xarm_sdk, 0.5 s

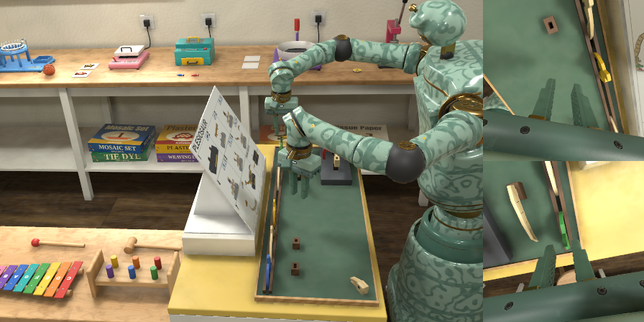R 614 -114 109, 0 -1 -100, 100 1 0, 24. L 544 318 135, 0 0 -100, 83 -56 0, 24. Base. Camera 516 1536 927, 13 -86 -49, -99 -12 -5
right.set_servo_cartesian([614.4, -114.1, 109.3, -179.8, 0.3, 90.5])
right.set_gripper_position(183)
left.set_servo_cartesian([543.6, 317.6, 135.3, 179.9, 0.3, 56.2])
left.set_gripper_position(187)
base.move(0.0, 0.0, 0.0)

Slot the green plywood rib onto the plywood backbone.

right.set_servo_cartesian([614.3, -114.3, 109.2, -179.7, 0.3, 90.5])
left.set_servo_cartesian([581.6, 432.1, 129.1, 179.8, 0.2, 75.0])
base.move(0.1, 0.0, 0.0)
